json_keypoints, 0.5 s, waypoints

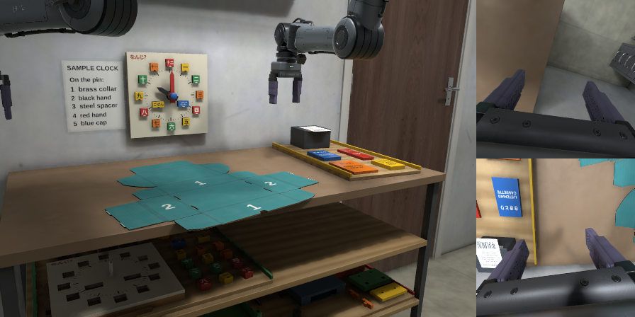R 477 -357 213, 0 0 -100, 0 100 0, 92. L 492 496 210, 0 0 -100, 0 100 0, 94. Base. Camera -490 515 314, 79 -56 -23, -57 -82 1
{"right": {"points": [477.0, -357.3, 333.2, 477.0, -413.2, 213.2, 477.0, -301.5, 213.2]}, "left": {"points": [492.4, 495.6, 329.8, 492.4, 552.7, 209.9, 492.4, 438.7, 209.8]}, "base": [0.0, 0.0, 0.000]}

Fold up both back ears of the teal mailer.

{"right": {"points": [477.0, -357.2, 333.1, 477.0, -375.1, 213.1, 477.0, -339.4, 213.1]}, "left": {"points": [492.4, 495.7, 330.0, 492.4, 517.9, 210.0, 492.4, 473.5, 210.0]}, "base": [-0.2, -0.1, 0.000]}
